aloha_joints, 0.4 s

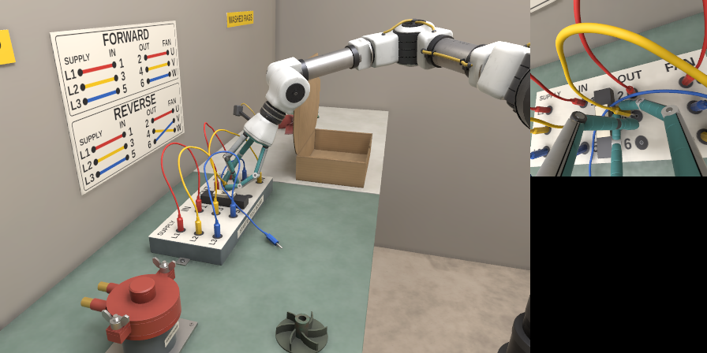R joints 108 59 -114 95 -95 46 -9, 688 -250 81, 51 18 -84, -54 -69 -48, 19, tips 0 28 181, 10 2 199, -10 2 198. Torso joints 289. Base. Camera 313 638 514, 27 -88 -40, -96 -29 0
[1.891, 1.028, -1.983, 1.653, -1.660, 0.798, -0.153, 0.11, 0.000, 0.028, 0.181, 0.010, 0.002, 0.199, -0.010, 0.002, 0.198, 0.289, 0.000, 0.000, 0.000]

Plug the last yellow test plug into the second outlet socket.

[1.892, 1.126, -1.982, 1.802, -1.930, 0.679, 0.293, 0.03, 0.000, 0.028, 0.180, -0.003, 0.001, 0.195, 0.004, 0.001, 0.194, 0.289, 0.000, 0.000, 0.000]
